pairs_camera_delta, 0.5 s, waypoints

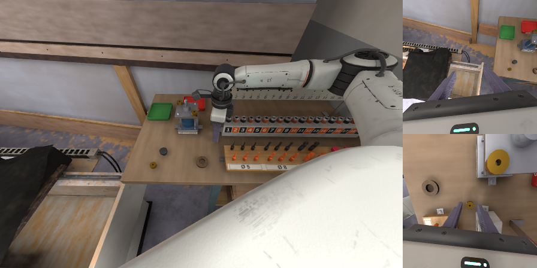R 66 2 589, 0 64 77, 21 -75 63, 46. L -447 10 206, -14 19 97, 96 -23 18, 85. Base. Head -26 50. Camera 489, 0 -64 -77

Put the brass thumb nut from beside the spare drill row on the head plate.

R: position x=+0 y=+13 z=+16 rotation rx=+0.0 ry=-0.1 rz=+0.1 | L: position x=+0 y=+0 z=+0 | base forward=+0 left=+0 turn_left=+0.0 | head pan=+0.3 tilt=-0.2
